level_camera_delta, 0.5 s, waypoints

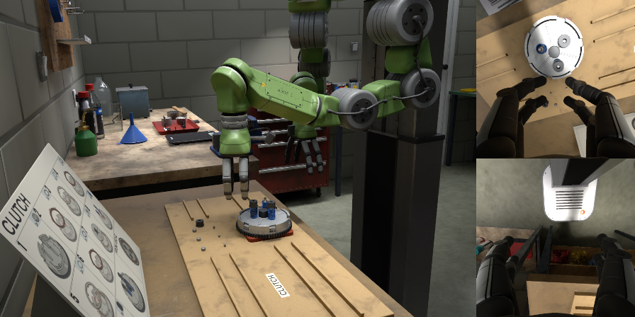R 198 374 1285, 0 100 0, 38 0 -93, 126, tips 18 -74 147, 18 74 147, -18 74 147, -18 -74 147. L -14 317 894, 0 100 -1, -6 -1 -100, 29, tips 18 22 147, 18 -22 147, -18 -23 147, -18 22 147. Base. Camera 430, -1 26 97, 100 4 0

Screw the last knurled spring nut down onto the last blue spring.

R498500500500500500500 L396549531501490500500t500500500i500501500m500500500r500500500 B500500500
